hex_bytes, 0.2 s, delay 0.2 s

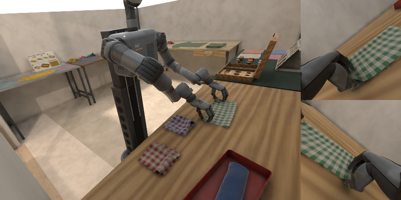R 277 555 747, 18 98 -11, 78 -20 -59, 29, tips 17 24 123, 26 70 124, 6 70 124, -15 69 121. L 438 555 945, 15 98 -15, -78 21 59, 29, tips 17 -24 124, 26 -69 125, 6 -69 125, -15 -69 121. Base. Camera 1379, -5 47 88, 99 11 0

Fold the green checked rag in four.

8007EE8058877ED800B3C80080080080080080080080080080080080080B8118037808017FEB55800800800800800800800800800800800800800800800
